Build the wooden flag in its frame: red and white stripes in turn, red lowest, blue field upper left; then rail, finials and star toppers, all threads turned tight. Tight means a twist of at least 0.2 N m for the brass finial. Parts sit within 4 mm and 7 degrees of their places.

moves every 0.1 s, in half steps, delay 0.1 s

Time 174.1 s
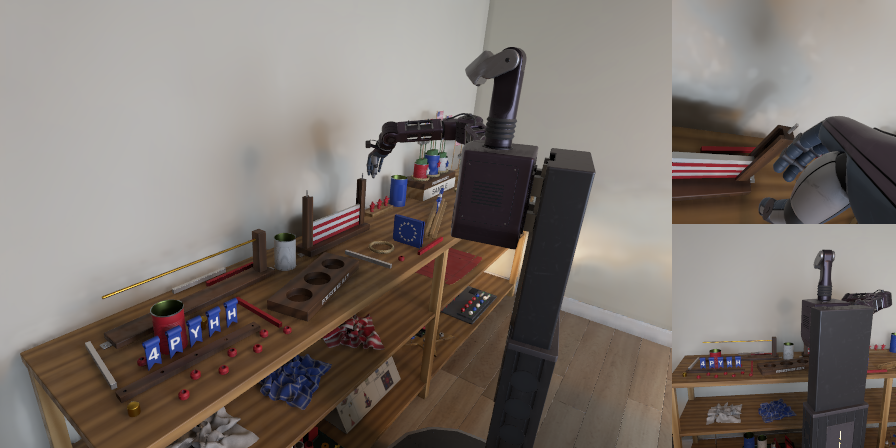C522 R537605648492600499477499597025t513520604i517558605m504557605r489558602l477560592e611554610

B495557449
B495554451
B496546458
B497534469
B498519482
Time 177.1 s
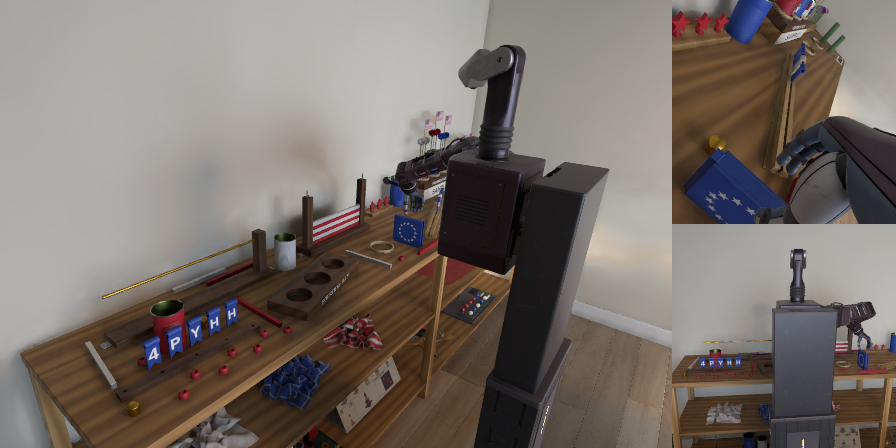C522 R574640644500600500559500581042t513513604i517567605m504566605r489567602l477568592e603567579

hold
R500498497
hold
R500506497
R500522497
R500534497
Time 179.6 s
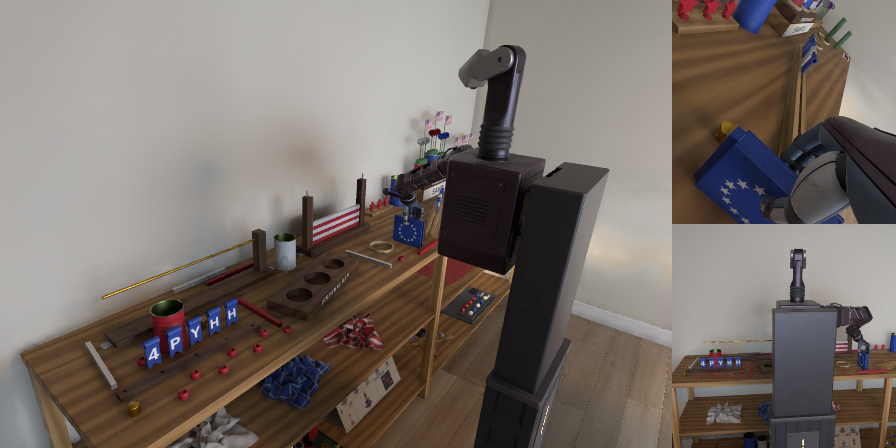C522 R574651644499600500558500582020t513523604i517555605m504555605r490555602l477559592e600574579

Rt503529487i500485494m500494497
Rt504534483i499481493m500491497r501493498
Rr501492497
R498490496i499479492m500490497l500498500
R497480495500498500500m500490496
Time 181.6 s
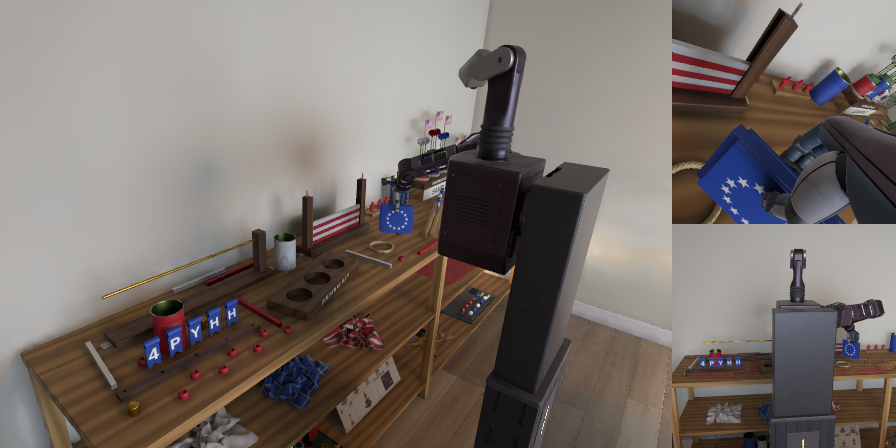C522 R558632628500600500496500600016t513525604i517554605m504553605r490552602l477551592e616563578

R468472467499464502500t499523491m500494498
R468472467499464502500
R469474468500464500500
R468474467500464500500e504488498
R468472467500464500500e504486498
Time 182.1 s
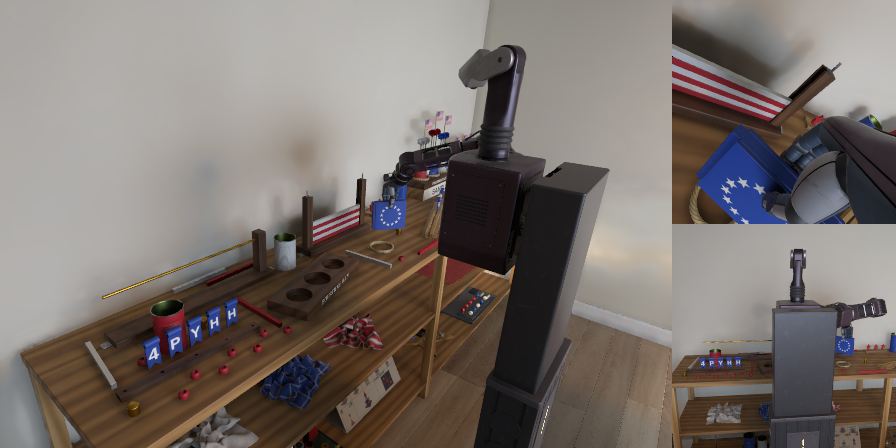C522 R549625621500600500463500593016t513525604i517554605m503553605r490552602l477551592e619561577

R469472468500464500500e501486498
R469474468500464500500t499522492i500487496
R468472467500464500500
R466472468500464500500
R466474468500464500500
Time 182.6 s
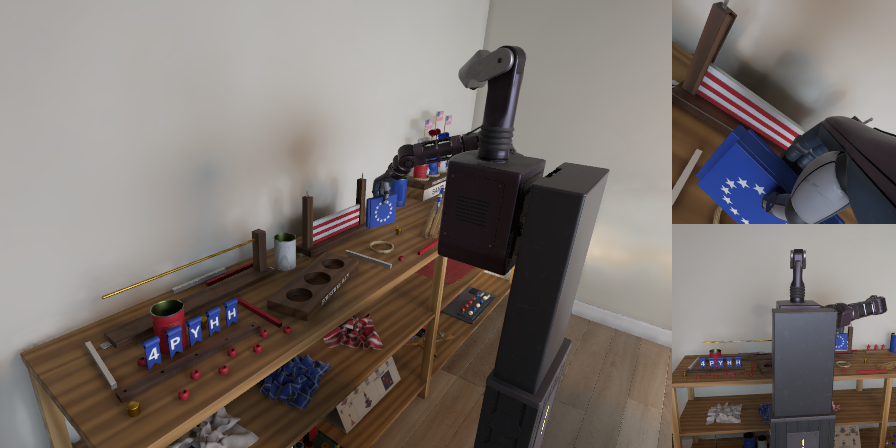C522 R541619612500600500435500576016t513525604i517554605m503553605r490552602l477551592e619558577

R469474468499466502500t499520492i500489496m500495498
R471474470499468502500t499519493
R474478472500470500500i500490496m500496498
R478480476500474500500
R482482481500480500500t499520493m501495498
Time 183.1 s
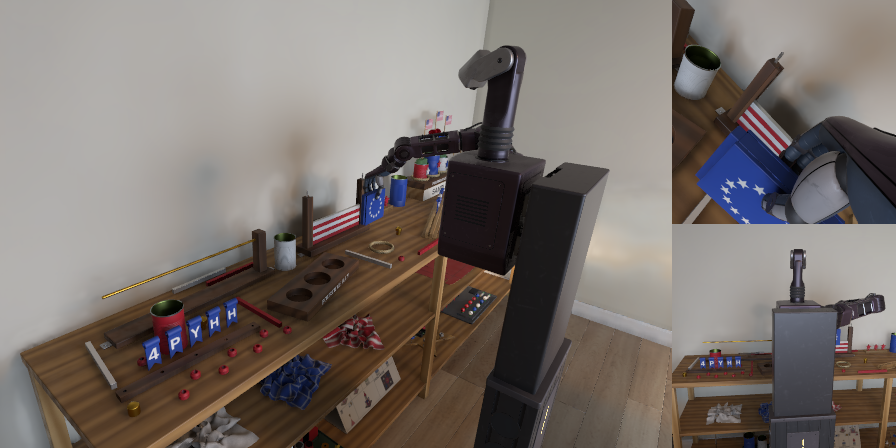C522 R533612605500600500414500552016t513525604i518554605m503553605r490552602l477551592e617556577

R488488487500486500500t500523491i499488496
R494494492t500525490i499487496m500494498r500496498
hold
hold
R501498496t500524490
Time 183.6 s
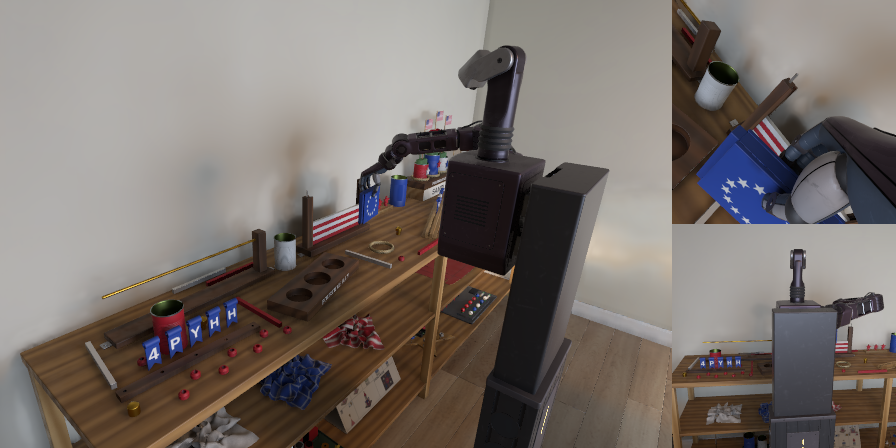C522 R530610603500600500409500542016t513525604i518554605m503553605r490552602l477551592e615555577

Rt500523491r500497499 B504500500
Rt500522492i499488496 B516500500
B531501500
Rt500521492i500488496 B542501500
Rt499520492 B545501500
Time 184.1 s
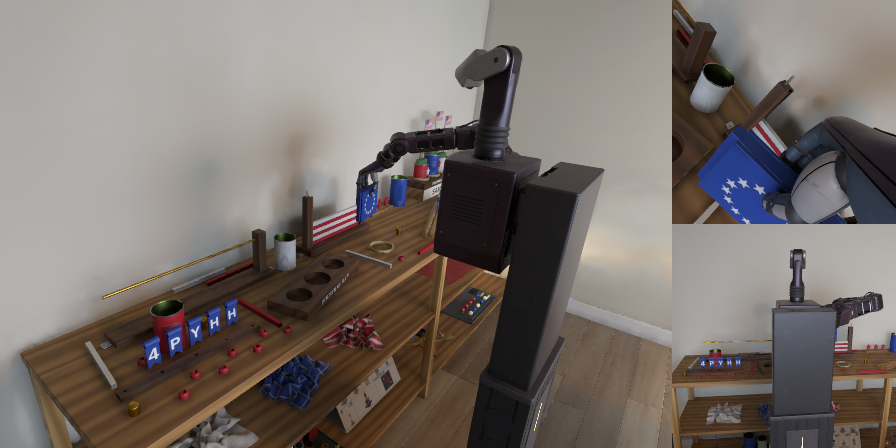C522 R526609605499600500409499542016t513525604i517554605m503553605r489552602l477551592e610555581

Rm501495498 B541501500
Rt499519493i499489497 B531501499
B515500499
Rt500520492i499489496
hold
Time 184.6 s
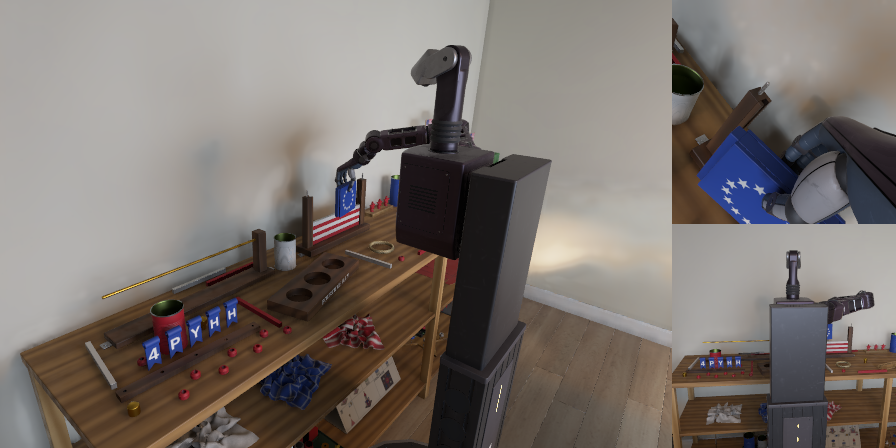C522 R509611619500600499409501542016t512525604i517554605m504553605r489552602l477551592e596555593

R501496496502500501500
Rt500522492i500488496m500494498
Rt500524490i500487495m500494497
hold
hold
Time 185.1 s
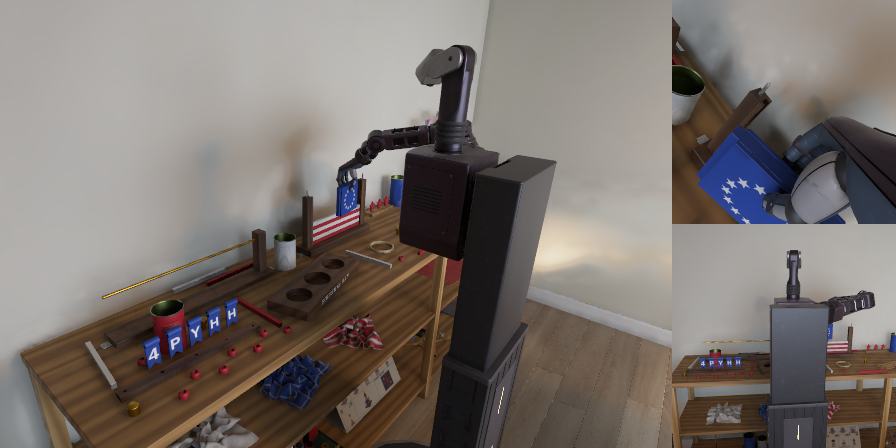C522 R510610618500600500409500542016t512525604i517554605m504553605r489552602l477551592e596555593

Rt501525489i500486495m500493497r501496499l500499499
Rt501527488i500485495
hold
R493500502500498500500
R480506511501494498500t501525489
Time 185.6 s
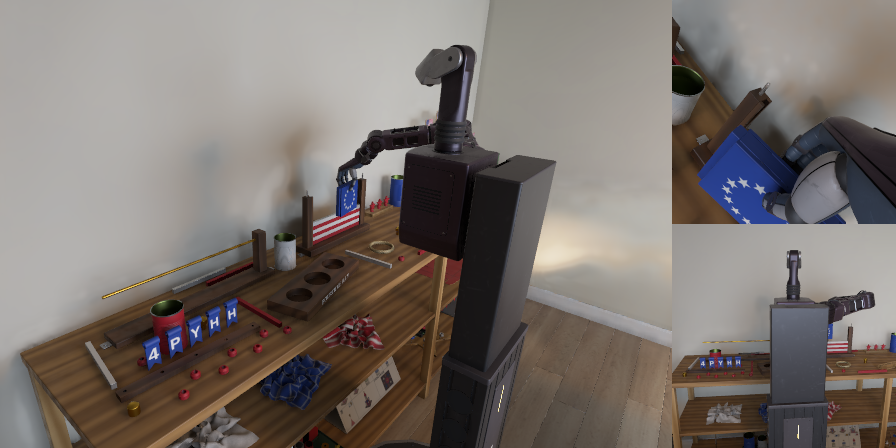C522 R511610618500600500409500542016t512526604i517554605m503553604r490552602l477551591e596555593

R462514523503490497500
R447520534504488498500t501524490i500486495
R440522539504486498500
R439522540504486498500t500523491
R442520537505486497500
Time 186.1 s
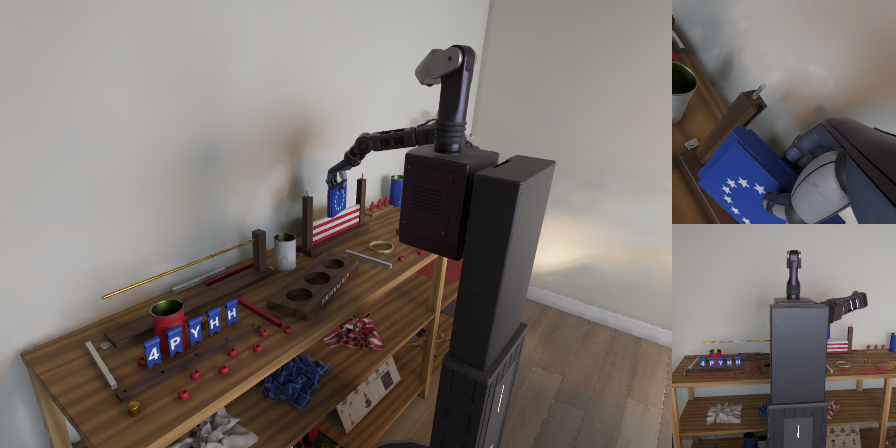C522 R500614625501600502406501534016t513526604i517554605m503553604r490552602l477551591e583557594

R449516532504488498500i500487496m501494498
R456514523503492500500t500522491
R465510513503496500500
R475506508503496500500
hold
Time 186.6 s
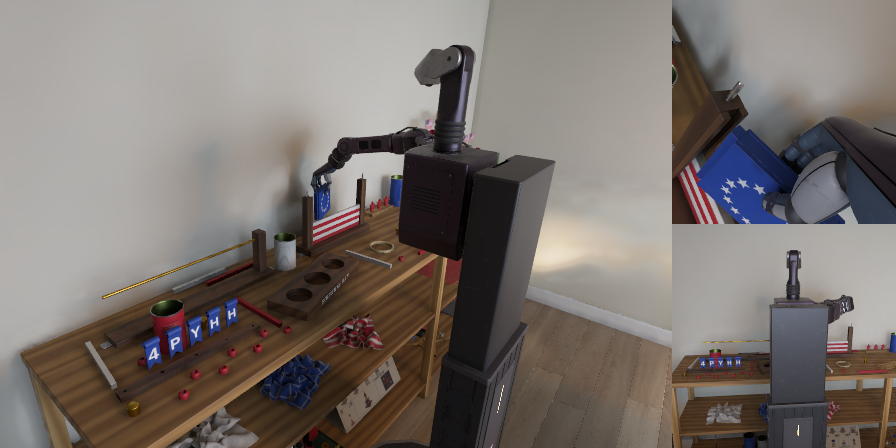C522 R487619634503600504403502525016t513525604i518554605m504553604r490552602l477551591e564564592

R497498497t500521492i499488496
hold
hold
R498496493500502500500
R495496490t500520492
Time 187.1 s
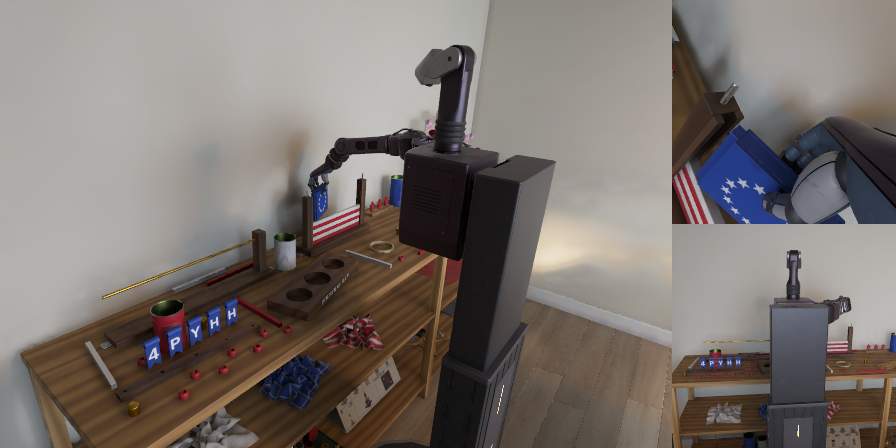C522 R485620634503600505403502524016t513525604i518554605m504553604r490552602l477551591e562565592

R494496489499502502500
R494496492
R494496495500506500500t500522492
R494496498500512500500t500523491i499487496
R501498496500518500500
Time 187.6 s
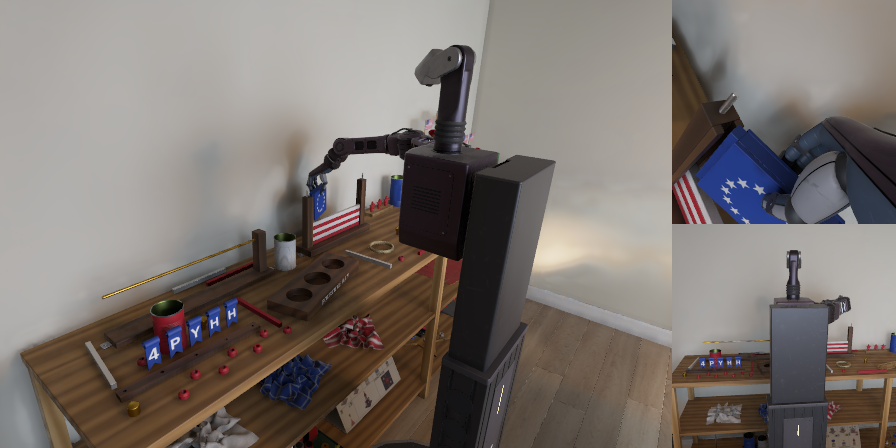C522 R484619633502600504404501527016t513525604i518554605m504553604r490552602l477551591e561565591

R507498492500522500500e511478502
R509496489500524500500t502523491i500490496l501499500e514472502
R509496487499524502500t502522492m500495498e514474502
R509498484499524502500
R507498485499522502500
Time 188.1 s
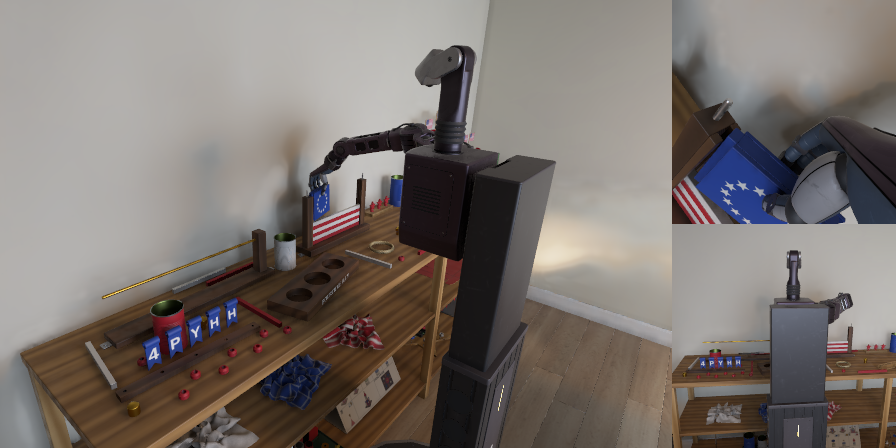C522 R485619632503600503411501545016t512525604i518553605m504553604r490552602l477552591e563560592

R503498490
Rt502523491r500496498
R501496496500502500500
hold
hold
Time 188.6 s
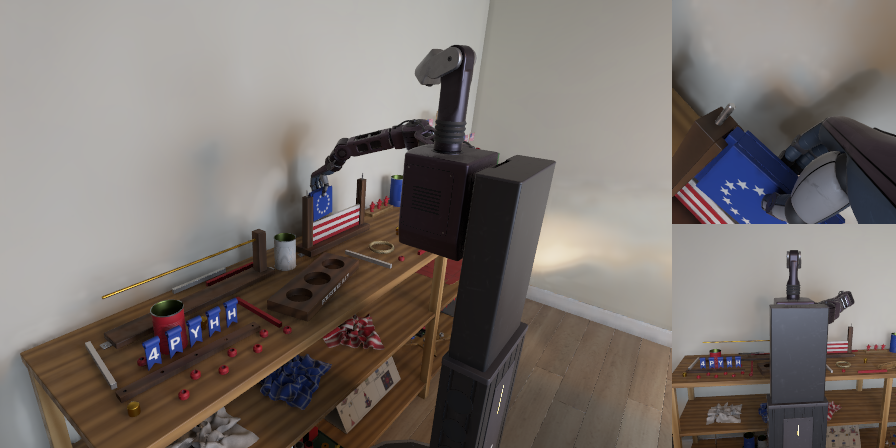C522 R486620630502600502416501554016t512525604i518553605m504553604r490552602l477552591e565557592

R501504496497506500500t502524490i499488496m500494497r500497499
R502508494496512502500
R501510496
R498506499t502525490r500496499
R500504497
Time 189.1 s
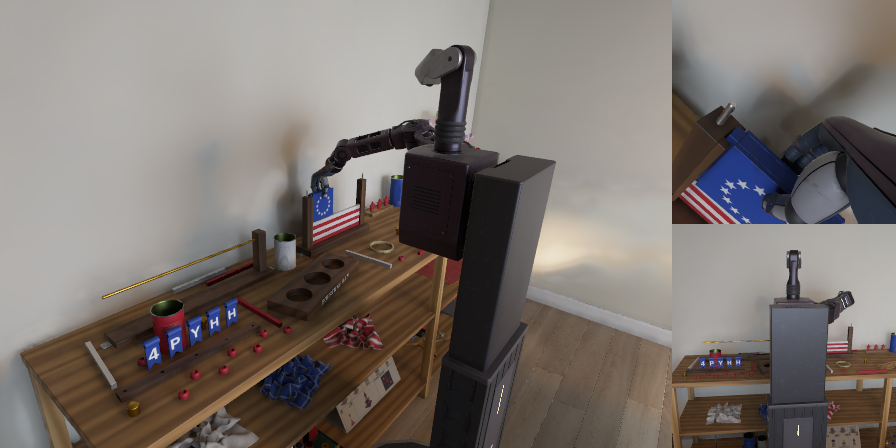C522 R486621629502600499419502558016t512525604i517553605m504553604r489552602l477552592e565557592

R502502494499502502500t503526489l500499500
R502502494497502503500
R500502497497500503500
R498502499t503525490
R497502497497500500500
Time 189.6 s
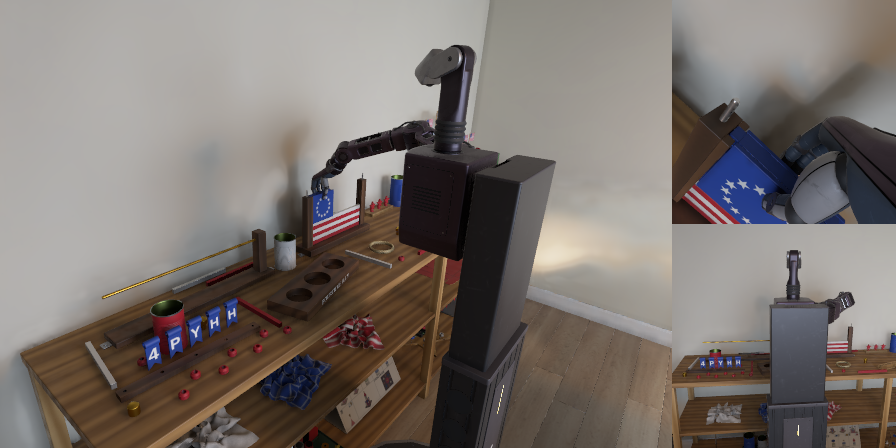C522 R487622629500600498419501558016t512525604i517553605m504553604r489552602l477552592e565558592

R498500496
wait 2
Rt502519493i500491497m500496498
Rt500506498i500497499m500498499r500499500
Rt500499500i500501500m500501500r500501500l500501500
Rt500497500i500503500m500503500r500504500l500503500
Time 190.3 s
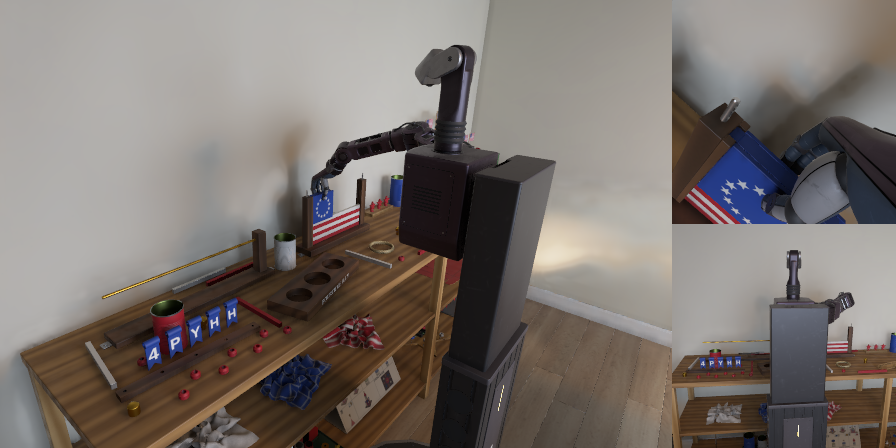C522 R486623629500600496419502558017t512524604i517554605m504553604r489552602l477551592e565559592

Rt500496500i500505500m500505500r500505500l500506500
Rt500491500i500509500m500509501r500510500l499512500
Rt500493500i500507500r500509500l500510500
Rt500496500l500508500
Rr501502500
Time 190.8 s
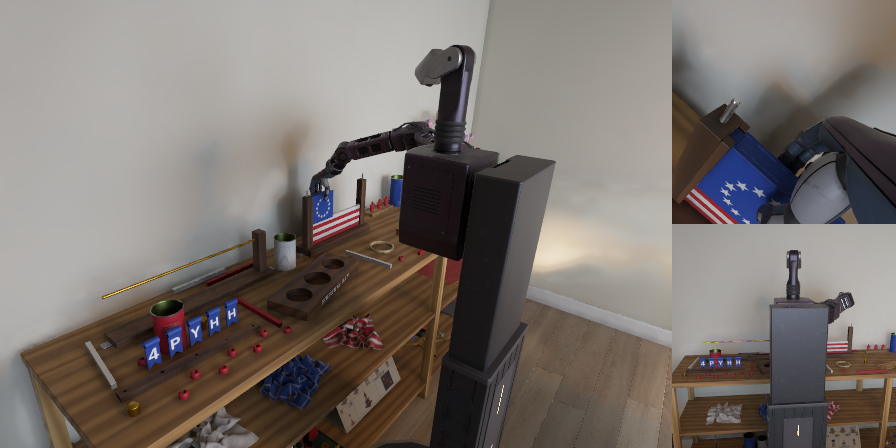C522 R486623629500600496419502558035t512515604i518563605m504562605r489563602l477564592e565559592

hold
R500496497
R500484497
R501468496
R505452494
R508442491
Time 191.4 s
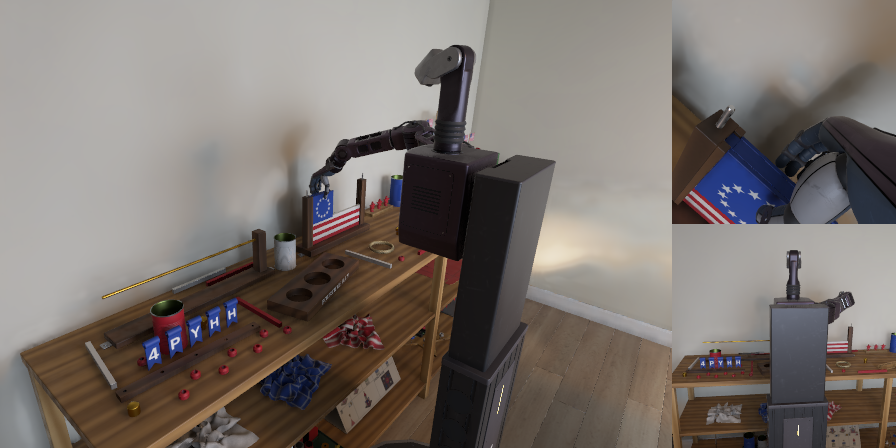C522 R486620629500600496419502558036t512515604i518563605m504563605r490564602l477566592e565558592

R516436482e530462499
R525440471e540460500
R536480452e551474502
R542528433502500501500e554496504
R541560427e552522507
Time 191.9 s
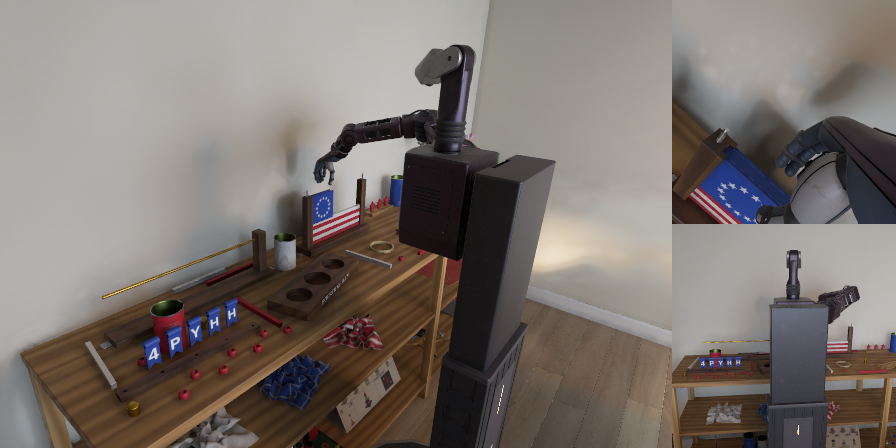C522 R492607623500600497419502558036t512515604i518563605m504563605r490564602l477566592e574549592

R539574430501502498500e540538508
R536578431
R535578432
R536576433501500498500
R536574433503500500500
